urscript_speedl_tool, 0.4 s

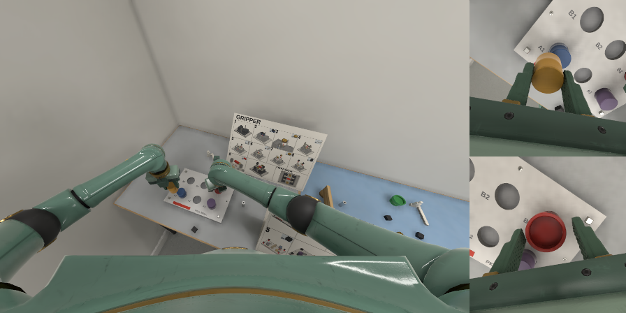R -76 670 329, -13 97 22, 91 2 42, 64. L -273 617 304, -1 100 0, 98 1 17, 38. Base. Head 0 53. Camera 737, 0 80 60, 100 0 0

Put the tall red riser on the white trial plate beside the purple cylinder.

speedl(in_tool([0.011, 0.007, -0.043, 0.01, -0.02, 0.00]), a=5) # right
rq_move(106) # right
speedl(in_tool([-0.017, 0.038, 0.007, 0.00, 0.00, 0.00]), a=5) # left
rq_move(191) # left
set_base([0.000, 0.000, 0.000])
set_head([0.00, 0.00])
